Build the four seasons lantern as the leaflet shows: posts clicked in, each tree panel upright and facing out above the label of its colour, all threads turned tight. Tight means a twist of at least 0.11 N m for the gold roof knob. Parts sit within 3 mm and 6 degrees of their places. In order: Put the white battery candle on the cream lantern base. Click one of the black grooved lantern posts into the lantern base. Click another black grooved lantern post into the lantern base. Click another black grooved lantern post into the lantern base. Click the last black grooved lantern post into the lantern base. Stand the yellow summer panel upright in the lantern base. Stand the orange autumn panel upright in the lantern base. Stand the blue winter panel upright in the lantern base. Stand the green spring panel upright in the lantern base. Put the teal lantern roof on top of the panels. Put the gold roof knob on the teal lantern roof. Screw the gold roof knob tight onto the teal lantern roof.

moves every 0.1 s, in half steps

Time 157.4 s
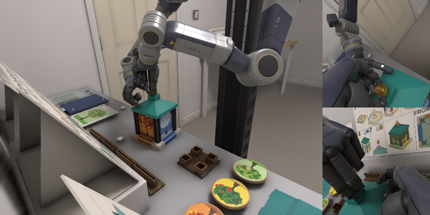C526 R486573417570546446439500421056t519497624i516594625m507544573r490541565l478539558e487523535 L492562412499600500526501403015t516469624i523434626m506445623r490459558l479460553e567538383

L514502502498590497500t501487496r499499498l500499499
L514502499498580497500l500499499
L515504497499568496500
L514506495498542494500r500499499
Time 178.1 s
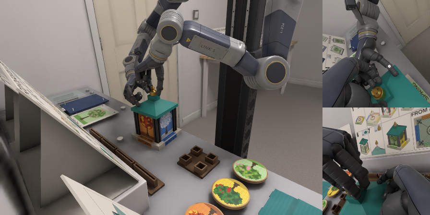C526 R487572418568547444436500423054t515500625i515594625m507544574r490541566l479539559e485520536 L494562413500600500569500428034t515478624i524429625m506428625r490460566l479461560e577545389

L502500499
Rt495507499
hold
Lt500497500i500504500m500504500
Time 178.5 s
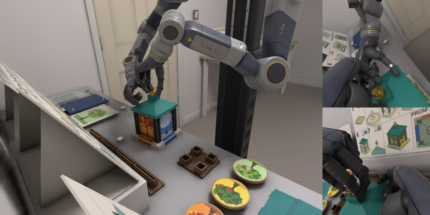C526 R487573418568547444436500423054t515499624i515594625m507544574r490541566l479539559e485520536 L494562412500600500571500429034t515477624i524429625m506428625r490460566l479461560e578546389

Rt495507500 Lt500496500i500505500m500505500
L502500499i500505500m500505500
Lt500497500i500505500m500505500
Rt495506501 Lt500497500i500505500m500505500
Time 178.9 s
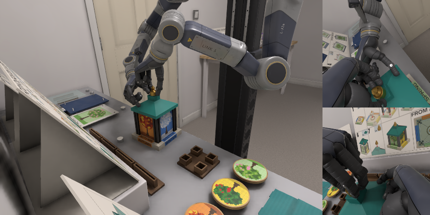C526 R487573418568547444436500423054t516500624i515594625m507544574r490541566l479539559e485520536 L494562412500600500570500429023t515473624i524435625m506435625r490460566l479461560e578546389

Lt500497500i500505500m500505500
Lt500497500i500505500m500501500
L502500499500506500500t500501500i500501499m500501499
L502500499500514500500t501488497i499506498m500507497r500500499l500500499
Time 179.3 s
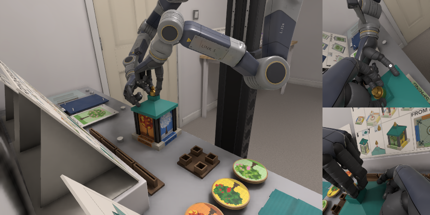C526 R487573418568547444436500423055t516499624i515594625m507544574r490541566l479539559e485520536 L494562413500600500568500427020t515472624i524438625m506436625r490460566l479461560e577546389

Ri499496500 L502500499500526500500t502475491i498512495m499513494r500500497l500500497
L503500500500534500500
L503498500501538502500i498513495m499512495r500500497l501500497
L503498500501542502500t500475491i497514495m500512495r499500497l501499497
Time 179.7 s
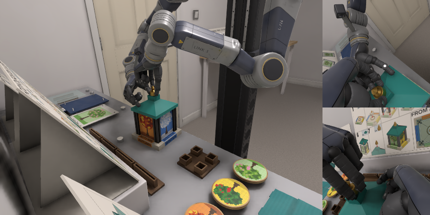C526 R487573418568547444436500423055t516499624i515594625m507544574r490541566l479539559e485520536 L494562412500600500547500412015t518469624i525439625m505439625r491460562l479461556e573543386

L503498500500544500500t499472489i497515495m500513495
L503498500500542500500t499469487i496517494m500515493r500500497l500500498
L503498500500538500500t499468485i497518493r500499497l500500498
Ri498497501 L503498500500534500500t497468485l500500498
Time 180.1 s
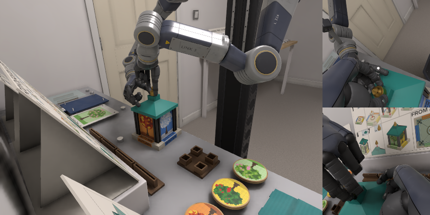C526 R487573418568547444436500423055t516499624i515594625m507544574r490541566l479539559e485520536 L494562412500600500518500402014t522468623i524439625m505440625r490459559l479460553e567538382

L506498501500528500500r500499498l500499498
L506498501500522500500t493469486r500499498
L504498502500516500500
L504498502500512500500
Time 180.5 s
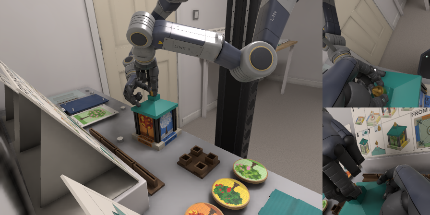C526 R487573418568547444436500423055t516499624i515594626m507544574r490541566l479539559e485520536 L494562412499600500504500400013t522468623i525439625m504441625r490458557l479459552e563535381

Ri499498500 Lt491469486r499499499l500499499
L504498502499504498500
hold
Rt495508500
Lt490469485
hold
Lt496477491i497513495m501510495
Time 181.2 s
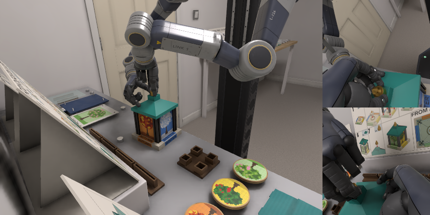C526 R487573418568547444436500423055t516499624i515594625m507544574r490541566l479539559e485520536 L494562412500600500501500400013t521468624i525439625m504441625r490458556l478458551e562534381

Lt497492498i499504499m501504499
Lt500501500i500499500m500499500
Lt500502500i500498500m500498500
Lt500502500i500496500m499496500
Rt494507501 Lt499503500i500496500m500496500
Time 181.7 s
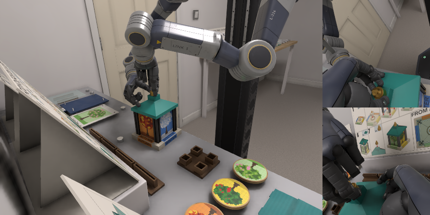C526 R487573418568547444436500423054t516500624i515594625m507544574r490541566l479539559e485520536 L494562413500600500501500400020t522472624i525436625m504437625r490458556l478458551e562534381

Lt496505500i500494500m501493500r500500503l501502502
Lt494504500i499496500r500501504l501502505
Lt495502500m502496500r500502507l500501504
Lt497500500m501499500r500500504l500501503
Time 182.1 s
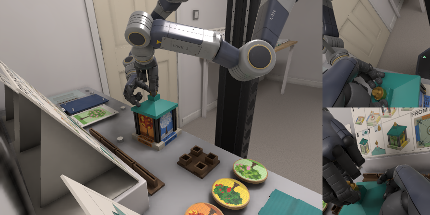C526 R487573418568547444436500423055t516499625i515594625m507544574r490541566l479539559e485520536 L494562413500600500501500400029t516476624i524432625m506431625r490459562l478460555e562534381

Lr500499503l500500502
Lr500500502
Lr500500502l501500502
hold
Lr500500501l500500502
Lt499497500i500503500m500504500r500501502l500500502
Lt499496500i500504500m500505500
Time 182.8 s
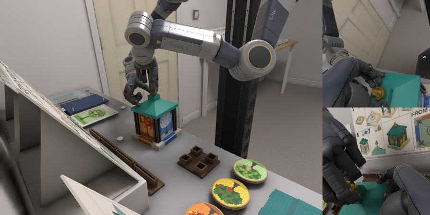C526 R487573418568547444436500423055t516499625i515594625m507544574r490541566l479539559e485520536 L494562413500600500501500400028t515475624i524432625m506432625r490459565l478461559e562534381

Rt494507500 Li500504500m500505500
Lt500496500i500504500m500505500
Lt500501500i500504500m500505500
Li500505500m500502500
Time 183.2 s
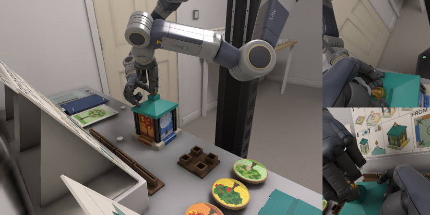C526 R487573418568547444436500423054t516500625i515594625m507544574r490541566l479539559e485520536 L494562413500600500501500400020t515473624i524438625m506438626r490460566l478461560e562534381

Li500505500m500499500
Rt494506500i499497500 L503500498t500499500i499500500m500501499
Lt501485497i498506498m500508497r500500498l501500499
Lt503475492i498511495m500513494r500500497l501500497
Lt502478493i498511496m500512495
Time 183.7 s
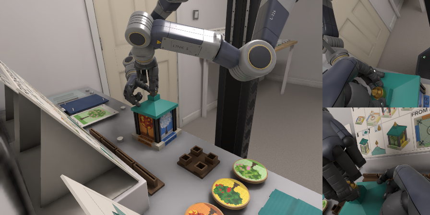C526 R487573418568547444436500423055t516499624i515594625m507544574r490541566l479539559e485520536 L494562413500600500501500400017t515471624i524440625m506438625r490460565l479461559e562534381

Lt502476491i498512495m499513494r500500497l501500497
Lm499514494r500500497l501500497
Lt502475491
Lr500500497l500500498
Lt503474490i498512495m499515493l500500498
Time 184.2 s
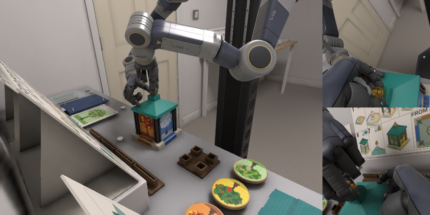C526 R487573418568547444436500423055t516499624i515594625m507544574r490541566l479539559e485520536 L494562412500600500501500400016t515470624i524440625m507438625r490460560l479461554e562534381

Li498513495r500499497l500500498
Lt503473489r500499497l500499498
Lt503472489m499516493
L503498500500506500500r500499498l500499499
L503498500500512500500t503471489i497514495l500499499
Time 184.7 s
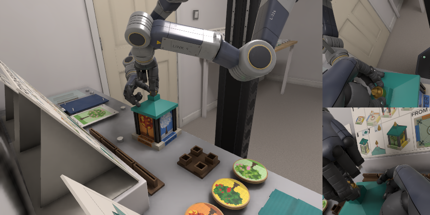C526 R487573418568547444436500423055t516499624i515594625m507544574r490541566l479539559e485520536 L494562412500600500499500400015t516470624i524440625m505439625r490459557l479460552e562534381

L503498500500518500500t503470488r500499499
Rt494506500 L503498500500524500500t502470487i497515494m500516492r499499499l500499499
L502498499500526500500t502467485i497516493m500517491r499498499
L502498499500526500500t501467485m500516492
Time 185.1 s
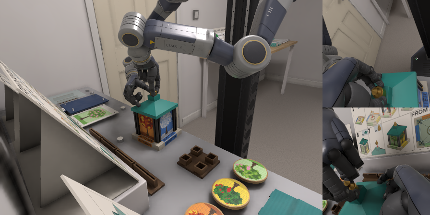C526 R487573418568547444436500423055t516499624i515594625m507544574r490541566l479539559e485520536 L494562412500600500483500401015t518470624i524440625m505440625r490458556l478458551e558531380

Ri499497501 L503498500500524500500t500468486
L503498500500520500500t498468486
L503498500498516501500
L504498499498512501500
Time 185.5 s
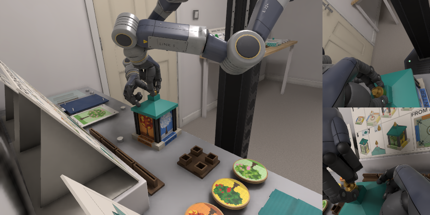C526 R487573418568547444436500423055t516499624i515594626m507544574r490541566l479539559e485520536 L494562413500600500468500405014t520470624i525440625m505441624r489457556l478458551e555528381

Ri499497500
L503498498500504500500t495468485
hold
hold
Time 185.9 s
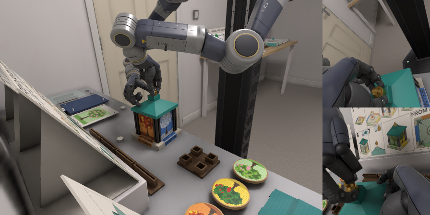C526 R487573418568547444436500423055t516499624i515594625m507544574r490541566l479539559e485520536 L494562412500600500466500406014t520470624i524440625m505441625r489457556l478458551e554528381

Lt497476491i497512496m501511495
Lt498491498i499504499m500504499
Lt500501500i500499500m500499500
Lt500502500i501498500m499498500
Ri499497500 Lt500503500i500497500m500497500
Lt499504500i500497500m500496500
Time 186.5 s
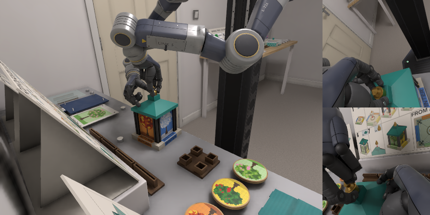C526 R487573418568547444436500423055t516499624i515594625m507544574r490541566l479539559e485520536 L494562412500600500465500406020t521473624i525437625m504438625r489457556l478458551e554528381

Lt497505500i500494500m501492500r500502504l500501504
Lt496503500i499495500m502492500l500501503
Lt496501500m502495500r500502507l501502506
Lm501499500r500500504l501501502
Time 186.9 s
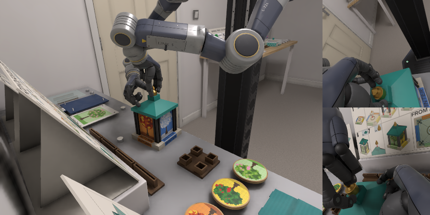C526 R487573418568547444436500423055t516499624i515594625m507544574r490541566l479539559e485520536 L494562412500600500465500406030t516476624i524431625m506430625r490459561l478460555e554528381

Lr500500504l501502503
Ll501501503
Lt499500500r500500502
Lr500500502
hold
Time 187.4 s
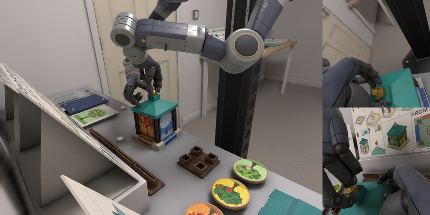C526 R487573418568547444436500423055t516499624i515594625m507544574r490541566l479539559e485520536 L494562412500600500465500406030t515476624i524431625m506430625r490459565l479461559e554528381

Lr500501501l500500501
Re512512499
Re524522500
Ri498497501e532528499
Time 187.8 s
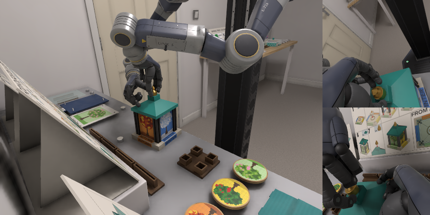C526 R487573418568547444436500423055t516499624i515594625m507544574r490541566l479539559e487522537 L494562412500600500465500406030t515476624i524431625m506430625r490460566l479461560e554528381

Re535528497 Lt500501500i500498500m500499500
R495494504 Lt500510500i500489500m500490500
R489480508 Lt500515500i500485500m500485500
R481462514506496508500
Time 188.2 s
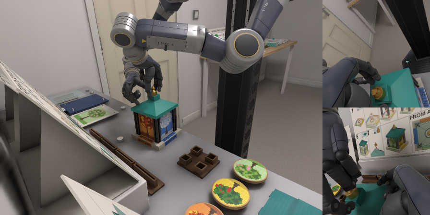C526 R485570419568548444436500423049t511504624i513592626m507544574r490541566l479539559e490523538 L494562412500600500465500406052t515487624i524419625m506419625r490460566l479461560e554528381

R474444516512488521500t498502500i501501499 Lt500507500
R466448522519482536500t503497500i501502499 L504486502e499492488
R454468528521478546500t505495500i502503499 L503468500e496480478
R443482531522476551500i501502500 L509458491501486504500e513486466
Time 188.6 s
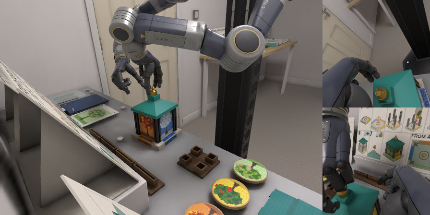C526 R475562425557573462449496414052t514501624i515594625m507544574r490541566l479539559e474502539 L494558412500600499466499406060t515491624i524416625m506416625r490460566l479461560e553526378

R442486532523476552500 L522458482504468509500e545506460
R443486534524476554500e460402479 L539474469504454512500e578536468
R446488534524474554500e468406476 L553492454503446515500
R447490536519476553500 L557502446502444516500
